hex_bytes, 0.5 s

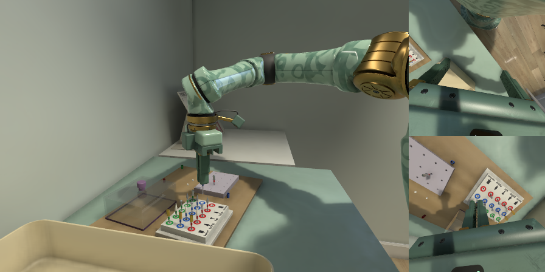R -4 235 546, 1 100 1, 40 0 -92, 5. L 273 16 189, 0 100 0, 40 0 -92, 110. Base. Camera 335, 0 24 97, 100 0 0

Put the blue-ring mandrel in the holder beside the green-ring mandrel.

7F780A865800800800FFF800800800800800800000800800800
